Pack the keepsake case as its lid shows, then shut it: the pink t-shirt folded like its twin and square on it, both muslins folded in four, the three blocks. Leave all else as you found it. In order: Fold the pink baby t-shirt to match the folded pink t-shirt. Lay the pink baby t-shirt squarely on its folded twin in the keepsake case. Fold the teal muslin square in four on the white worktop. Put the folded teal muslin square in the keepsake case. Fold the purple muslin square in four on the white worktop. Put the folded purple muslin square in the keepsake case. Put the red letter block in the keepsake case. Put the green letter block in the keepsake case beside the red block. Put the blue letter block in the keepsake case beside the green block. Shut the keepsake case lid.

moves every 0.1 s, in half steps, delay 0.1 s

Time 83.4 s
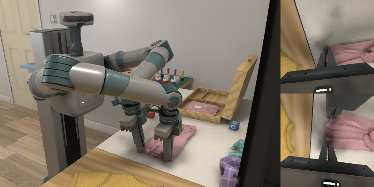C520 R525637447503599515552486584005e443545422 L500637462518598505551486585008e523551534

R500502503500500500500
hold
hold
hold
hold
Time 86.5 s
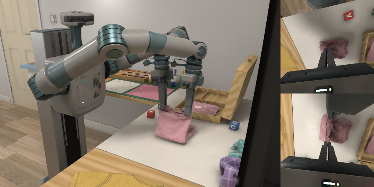C520 R551610490490599488551516584005e479531472 L526610504502598480552516584004e554543600

R522532541483500510500 L522532541484502511500
R520538537483500510500 L520536537484502511500e517552580
R517540530484500508500e548564563 L517540530484502511500
R515542526483498510500e544572561 L515542526483500510500
R512542521484498508500e540574550 L510544523484500508500
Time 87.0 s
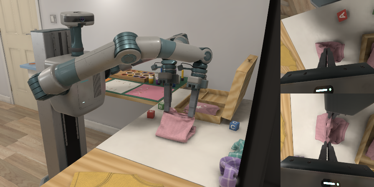C520 R556618498483595475550530581005e489542488 L532618513494595468551530580004e558554618

R507546518487500508500e535570546 L510544517485502506500
R504546515487500508500e526566542 L506546512487502508500
R502544511488500506500 L504544508488502506500
R498532506 L501532506492500504500
L500516503496500502500
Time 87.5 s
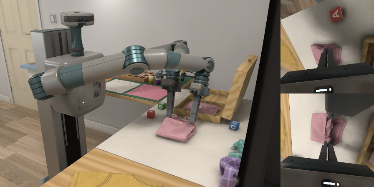C520 R558628502477591466547541578005e494554496 L534628516489590459550541576004e559565627

R496502499497500500500
hold
hold
hold
hold
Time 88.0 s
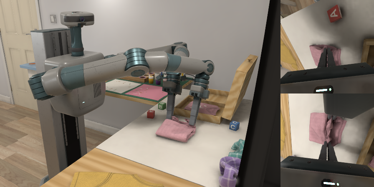C520 R558629502477590464547543577005e494554496 L534630517488590458549542576004e559565628

R497498498
R495498496 L495496496
hold
R495498496
hold
hold
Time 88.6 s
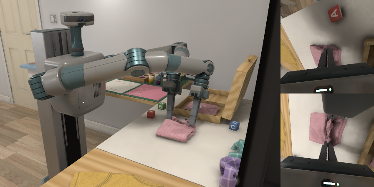C520 R558629501477591464547542577005e494554496 L534629516488590458549542576004e559565627

hold
L497498500
R497498500502500501517 L497498500500500500518
R499498502 L499498502
R499498504500500500513 L499498504500500500526
R501496506 L501498506
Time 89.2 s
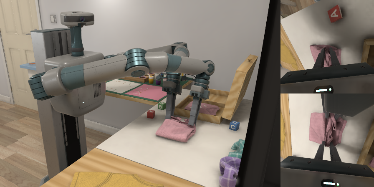C520 R558629502476591465547542578032e495555496 L534629516488590458549542576032e559565628

R502496507 L502498507
R504498511504500498500 L504498511502500497500
R506500515505500496500 L508498516505500496500
R509500522508500496500 L512500521508500496500
R511502526509500494500 L512502524508500496500
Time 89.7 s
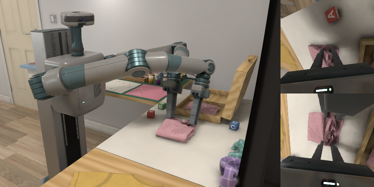C520 R560629505478592467547540578032e495555498 L536629519490591460550540577032e559565629

R510502523509500494500 L512502524509500494500
R507500518509500494503 L508500519509498494503
R503492510510500493500 L504492511512498491500
R500482503514500491500 L502482504514498491504
R497466498516500489500 L497468500516500489500
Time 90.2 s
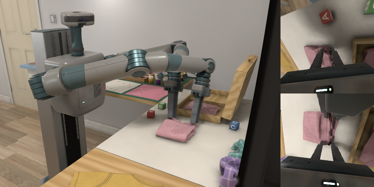C520 R562629508482595474549532581035e494554496 L538629523494594467551531580038e558562628

R494450495516500489505 L496456499517500490500
R492436494517500490500 L497442500517498490500e491444458
R492432491517500490500 L497438500516498492500e489442462
R493448492 L498454499510498493500
L497476500505500496503
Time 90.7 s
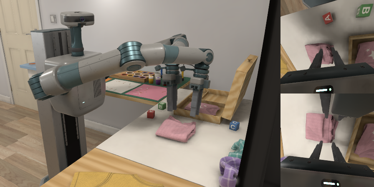C520 R561617507489598485551518584040e489544485 L538618523501597478552519583038e556551620

L497492500
hold
hold
hold
hold
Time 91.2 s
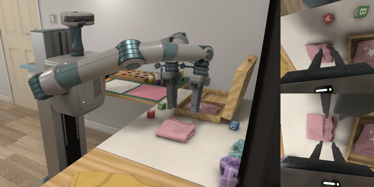C520 R561616507489598486551518584040e489544485 L538617523501598478552518583041e556550620

hold
hold
R478482466505496496500 L493494490505500496500
R459466434509490494500 L486490479511500496500
R443454405512488491500 L478488469514500495500
R439454402513486492500 L476488465514500495500
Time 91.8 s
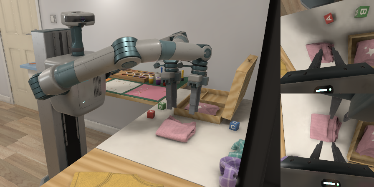C520 R556612498493599489547513587040e482538472 L536616520503599483552513584041e556547613

R439456404513486492500e425466386 L478490469514498495500
R442458407512486494500 L480492470514498495500
R441462406513486492500 L478494469514500495500
R439464404512486494500 L478496466514500495500
R437468403508480496500 L480496463511500496500
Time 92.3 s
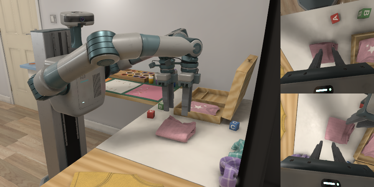C520 R544604477499600498538502592040e464532448 L532615513506600493552502585041e553542598

R436470405504476498500 L483498460510500497500
R433472405502472501500 L489500454508500499500
R433474405500472500500 L493504450507500500500e485500434
R432476407500472500500 L498506446507500500500
R433478410500472500500e433504450 L501508446
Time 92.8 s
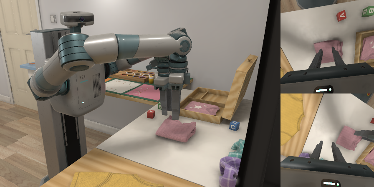C520 R530598456501600500519500598040e447533432 L530616503507600500552496585041e550541584

R437480418499472502500 L503508450506500499500
R442482427499472502500 L505508454507500500500
R448482436499472502500 L506510459507498500500
R453484442500472500500 L505514464507498500500
R456486449500470500500 L504518468507500498500
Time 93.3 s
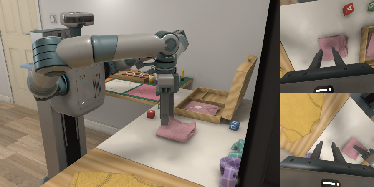C520 R517594440500600500498500600040e434534423 L531618493506600506551492585041e546544571

R458488456499470502500 L503520472507500498500
R462490461499472502500 L505524476507500498500
R467490468499474502500 L507524478507500500500
R477494480500482500500 L505518486506500499500
R489496492 L502508494
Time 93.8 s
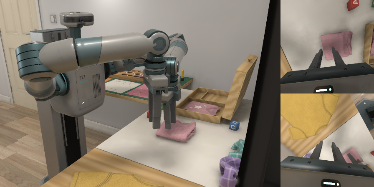C520 R510593431500600500478500598040e426536418 L532623487507599512551486585041e544547562

hold
hold
hold
hold
hold
hold
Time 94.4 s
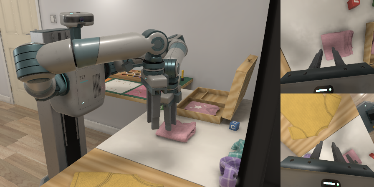C520 R509593431500600500477500597040e426536418 L532624486508599512551486585041e543547562

R500498507 L501498506
R501498508
hold
hold
hold
L499518502
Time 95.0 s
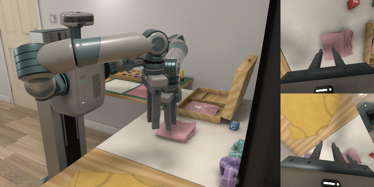C520 R510593431500600500477500597040e426536418 L532624487508599512551486585041e544547562

L498538499
L498548499
L500544500
L499536502e504518495
L499528502
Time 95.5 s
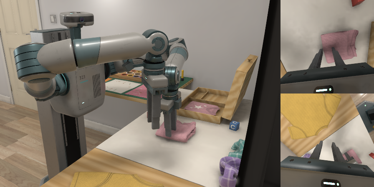C520 R510593431500600500477500597040e426536418 L532632486507599512551486585041e545552561

L499522502
L499520502
L500516503
L500510503
hold
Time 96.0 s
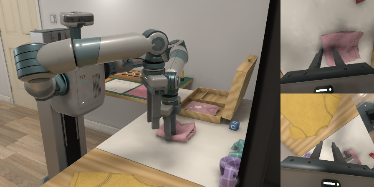C520 R510593431500600500477500597040e426536418 L532636486508599512551486585041e545554560

hold
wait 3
L501502506499500502495
L502502507499500502490
L502502507
L502502507498500499496
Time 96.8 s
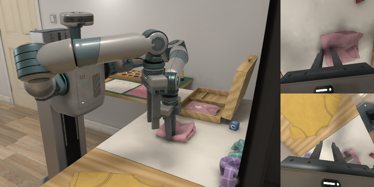C520 R510593431500600500477500597040e426536418 L533636487507599512552486584031e545554561

L501502508
L501502508500500500496
L503502510
L503502510499500502495
L503502510
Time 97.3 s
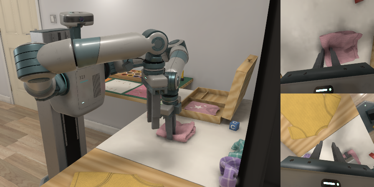C520 R510593431500600500477500597040e426536418 L533636488508599512552485584019e546554562

L503504510499500502491
L504504508500500500491
L502504507500500500495
L503502510500500500495
L503502510
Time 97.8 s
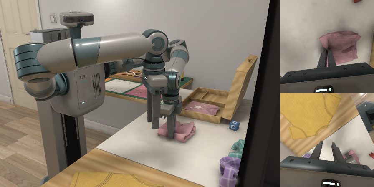C520 R510593431500600500477500597040e426536418 L534636489508599512552486584006e546554563

hold
hold
hold
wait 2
L501490506
L501478508497500500500
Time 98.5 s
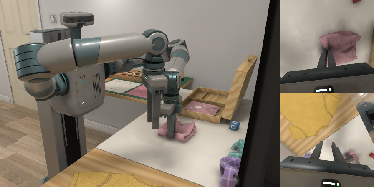C520 R510593431500600500477500597040e426536418 L534636489507599512552486584006e547554564

L503466510496500502500
L504460511
L506458512496500502500
L506458512
L506458515496500502500
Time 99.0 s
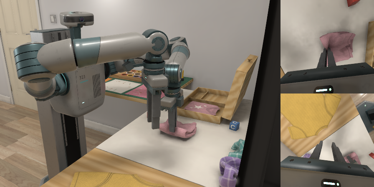C520 R510593431500600500477500597040e426536418 L535629491506599509552489585006e548550568

L505458516
L507456518498500503500
L508456516
L510456517496500502500e502480524
L510458520496500502500e504482528
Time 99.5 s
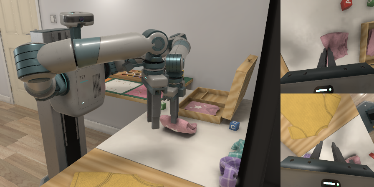C520 R510593431500600500477500597040e426536418 L537620494505600507552491585006e548546573

L512456524495500504500e505482534
L514456525495498504500
L515456526495498504500
L517454528495500504500
L518454529495500504500
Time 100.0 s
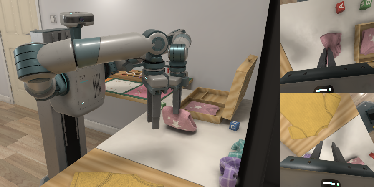C520 R510593431500600500477500597040e426536418 L540610499502600503552496585006e549542582

L519454532495500504500
L519456532
L517456530496500502500
L520456530497492500500
L520458530497486500500
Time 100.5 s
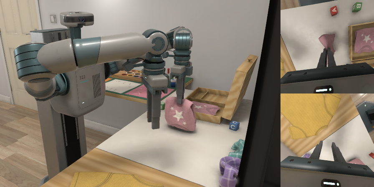C520 R510593431500600500477500597040e426536418 L545601505500600500551499586006e551539590

L522458531499480502500
L523458532500478500500e495480526
L526458532500478500500e494478525
L526460532500478500500
L526460532500478500500
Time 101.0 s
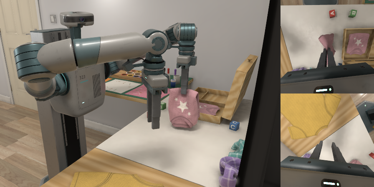C520 R510593432500600500477500597040e426536418 L550592512500600500537500593006e550535597

L526462532500480500500
L518472523500486500500
hold
L502494504
hold
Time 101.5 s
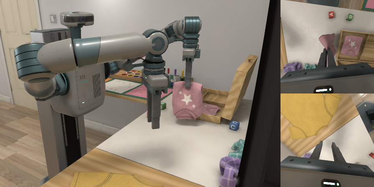C520 R510593432500600500477500597040e426536418 L554587516500600500528500596006e549533600

hold
hold
hold
hold
hold
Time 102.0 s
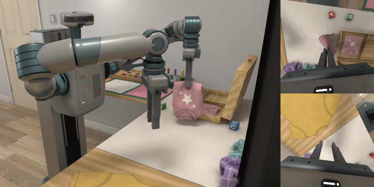C520 R510593432500600500477500597040e426536418 L554587516500600500528500596006e549533600

hold
hold
hold
hold
hold
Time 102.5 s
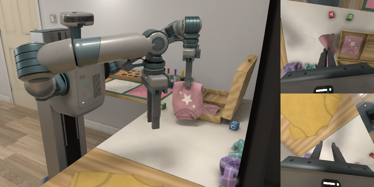C520 R510593432500600500477500597040e426536418 L554587516500600500528500596006e549533600

hold
hold
hold
hold
hold
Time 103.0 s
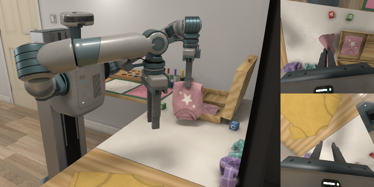C520 R510593432500600500477500597040e426536418 L554587516500600500528500596006e549533600

hold
hold
hold
L510496513495490496500
L522494524490480493500
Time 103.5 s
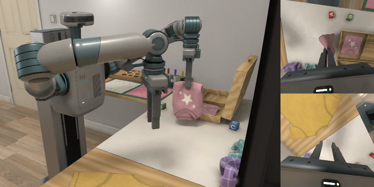C520 R510593431500600500477500597040e426536418 L554587516500600500527500596006e549533601

L532492534487474490500
L534492538487472490500
L534492535487472490500
L533492532488470489500
L533492532488470489500
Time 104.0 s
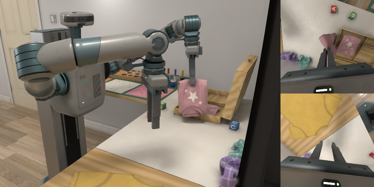C520 R510593432500600500477500597040e426536418 L562586523509599491507508599006e550533613

L533494532488472489500e496498549
L533494532487472490500
L532494531486472489500
L533494530487472490500
L533496530487472490500
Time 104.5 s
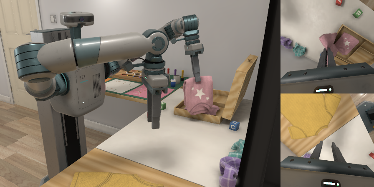C520 R510592432500600500477500597040e426536418 L569585530519597485487518597005e549533624

L534496528487470490500
L532496527486470489500
L531496526487472488500
L531496526487472488500
L531498526484474491500
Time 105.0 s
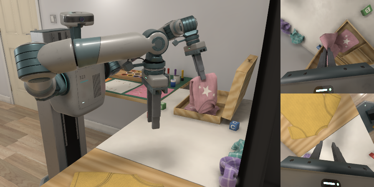C520 R510592432500600500477500597040e426536418 L577585535530593480468529590005e548534632

L531498526479474492500e495514544
L531498526476476492500
L530498523474476491500
L532498521474476491500
L532500521474476491500
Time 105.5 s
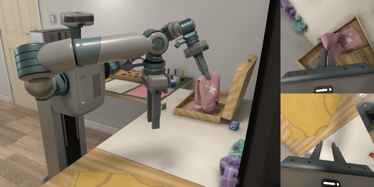C520 R510592432500600500477500597040e426536418 L584585540540587472455546577005e547538643

L532502521474476491500
L532502521474476491500
L530502520476476489500
L531502518476476489500
L530502517474476491500
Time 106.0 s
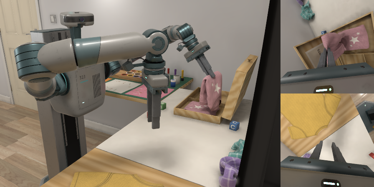C520 R510592432500600500477500597040e426536418 L591586545552578465446562557005e546545652

L531502518474476491500
L531502516474478491500
L528502516476478489500
L520500510483484492500
Le499502504
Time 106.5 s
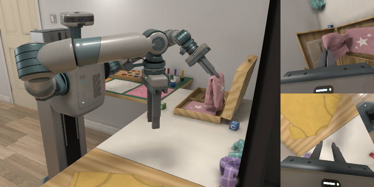C520 R510592432500600500477500597040e426536418 L598587548563567461443574536005e545551658

hold
hold
hold
L497498500
hold
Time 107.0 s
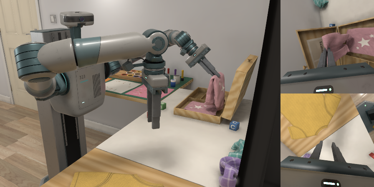C520 R510593432500600500477500597040e426536418 L598587548564567461443575535005e545550658

L497498500
hold
hold
hold
hold
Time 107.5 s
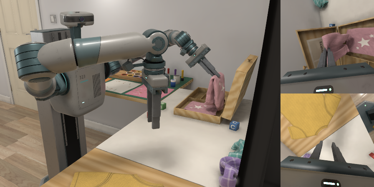C520 R510592432500600500477500597040e426536418 L598587548564567461443574535005e545550658

hold
hold
hold
hold
hold
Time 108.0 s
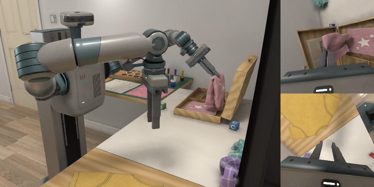C520 R510592432500600500477500597040e426536418 L598587548564567461443574535005e545550658

hold
L509508494498500496500
L518516489495500494500
L522524487494500491500
L516526492493500490500
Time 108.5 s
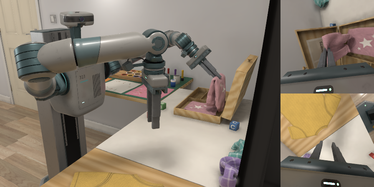C520 R510592432500600500477500597040e426536418 L601589547565564460445577533005e546552658

L504528498
L494530505
L483530510
L478528513
L472520514
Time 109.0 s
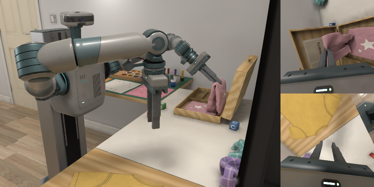C520 R510592432500600500477500597040e426536418 L600596547567561459448579532005e546557660

L470514517
L466508519
L463506522e490502517
L460506523
L460508523
